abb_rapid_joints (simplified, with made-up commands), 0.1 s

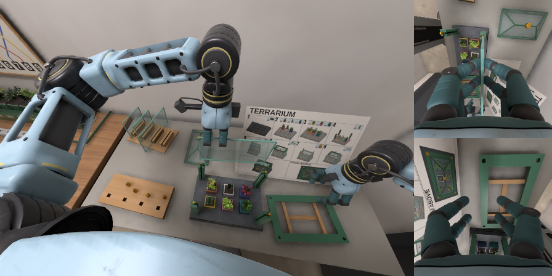R joints 96 78 -114 122 -99 74 30, 385 -318 120, 1 0 -100, -97 -24 -1, 46, tips 19 -31 131, 19 31 131, -19 30 131, -19 -30 131. L joints 92 31 -75 116 -80 103 96, 365 58 304, -3 -2 -100, 98 17 -3, 0, tips 19 6 130, 19 -7 130, -19 -7 131, -19 6 131. Torso joints 763. Base. Head 15 53. Camera 125 17 634, 58 16 -80, 26 -97 0
T_ROB_R: MoveAbsJ [96.3,78.5,-113.9,121.5,-98.6,73.9,30.4], v10, fine, tool0;
T_ROB_R: g_MoveTo 45.6;
T_ROB_R: Set_thumb [18.6,-30.7,131.4];
T_ROB_R: Set_index [18.6,31.0,131.3];
T_ROB_R: Set_middle [-18.6,30.0,131.3];
T_ROB_R: Set_ring [-18.6,-30.0,131.3];
T_ROB_L: MoveAbsJ [92.2,31.3,-74.9,115.6,-79.5,102.8,96.1], v10, fine, tool0;
T_ROB_L: g_MoveTo 0.0;
T_ROB_L: Set_thumb [18.6,5.6,130.0];
T_ROB_L: Set_index [18.6,-7.4,130.5];
T_ROB_L: Set_middle [-18.6,-7.4,130.5];
T_ROB_L: Set_ring [-18.6,5.8,130.5];
Set_torso [762.6];
Set_base [0.0,0.0,0.0];
Set_head [14.8,53.0];

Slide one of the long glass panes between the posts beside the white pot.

T_ROB_R: MoveAbsJ [96.6,78.6,-113.7,121.8,-98.4,74.2,30.5], v30, fine, tool0;
T_ROB_R: g_MoveTo 45.1;
T_ROB_R: Set_thumb [18.6,-30.6,131.3];
T_ROB_R: Set_index [18.6,31.4,131.2];
T_ROB_R: Set_middle [-18.6,30.3,131.4];
T_ROB_R: Set_ring [-18.6,-30.3,131.3];
T_ROB_L: MoveAbsJ [91.6,30.0,-76.3,116.1,-80.7,100.6,94.2], v150, fine, tool0;
T_ROB_L: Set_thumb [18.6,-21.4,112.0];
T_ROB_L: Set_index [18.6,32.2,97.9];
T_ROB_L: Set_middle [-18.6,30.2,98.6];
T_ROB_L: Set_ring [-18.6,-32.9,97.3];
Set_torso [760.3];
Set_base [-0.1,-0.1,0.0];
